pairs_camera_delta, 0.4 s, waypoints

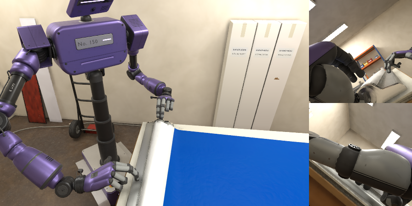R -130 429 1111, 83 44 35, 55 -78 -31, 76, tips 210 24 97, 36 125 219, 4 127 217, -16 59 116, -28 52 140. L 41 115 1539, -12 91 -41, 6 42 91, 52, tips 26 -65 218, 37 -143 220, 7 -144 219, -18 -75 98, -38 -74 89. Camera 1840, -1 -86 -51

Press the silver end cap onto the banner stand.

R: position x=-3 y=+22 z=+13 rotation rx=+0.0 ry=-1.7 rz=+3.4 grip=-16 thumb thumb_x=+0 thumb_y=+0 thumb_z=+0 index index_x=+2 index_y=-18 index_z=-4 middle middle_x=+1 middle_y=-18 middle_z=-6 ring ring_x=+0 ring_y=-2 ring_z=+3 little little_x=+6 little_y=+3 little_z=-3 | L: position x=+0 y=+9 z=-9 rotation rx=-0.5 ry=+0.0 rz=+0.1 grip=-3 thumb thumb_x=+0 thumb_y=-3 thumb_z=-1 index index_x=+0 index_y=+0 index_z=+0 middle middle_x=+0 middle_y=+0 middle_z=+0 ring ring_x=+0 ring_y=+0 ring_z=-1 little little_x=+1 little_y=+0 little_z=+0
